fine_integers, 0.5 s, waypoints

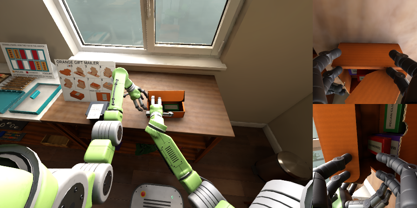R 570 51 133, 90 8 -43, -43 -3 -90, 42, tips 18 -30 146, 18 28 147, -18 28 147, -18 -36 146. L 611 136 81, 4 -43 -90, 100 9 0, 84, tips 18 50 146, 18 -50 147, -18 -51 146, -18 50 146. Base. Head 5 51. Camera 103 8 709, 63 6 -78, 9 -100 0
57001,5089,13251,-15827,14524,-9070,4170,1842,-2969,14649,1842,2801,14669,-1842,2797,14669,-1842,-3638,14607,61125,13629,8111,18752,20556,-4172,8377,1818,5006,14632,1842,-4971,14687,-1842,-5095,14607,-1842,4959,14616,0,0,0,901,8901

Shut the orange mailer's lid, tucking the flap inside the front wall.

55786,5018,11608,-17848,16331,-7277,5572,1841,-3577,14648,1842,3522,14662,-1842,3569,14661,-1842,-3698,14626,60950,13498,6706,18854,20747,-4099,8411,1820,5043,14626,1842,-5001,14686,-1842,-4606,14733,-1842,5008,14751,-13,-15,-4,877,8894
